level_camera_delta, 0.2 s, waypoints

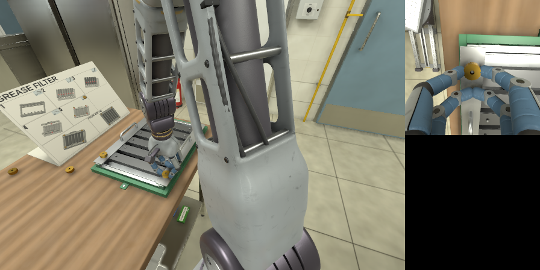R -117 478 420, 0 100 0, -95 0 30, 19, tips 19 -17 146, 18 18 146, -18 5 142, -18 -5 142. Base. Camera 535, 0 62 79, 100 0 0

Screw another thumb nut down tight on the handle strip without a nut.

R507500495499564500485t500514494i500480492m500494497r500506497 B500500500
